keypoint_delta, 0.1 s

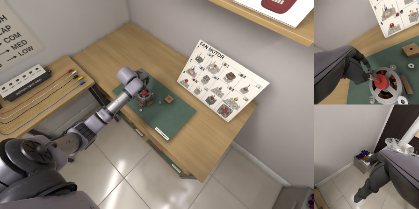R 430 587 -134, 12 94 32, 94 0 -35, 96, tips 15 -12 123, 26 105 124, 5 106 125, -16 106 122, -40 102 103. L -77 730 503, 1 100 0, -45 0 -89, 5, tips 15 -32 124, 22 -61 125, 5 -43 74, -11 -40 66, -27 -38 59. Base. Head 43 63. Camera 833, 0 89 45, 100 0 0

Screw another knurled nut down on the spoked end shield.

R500500500 L500500501498501507502501491t502477491i498522490m500500497r500500497l500500497
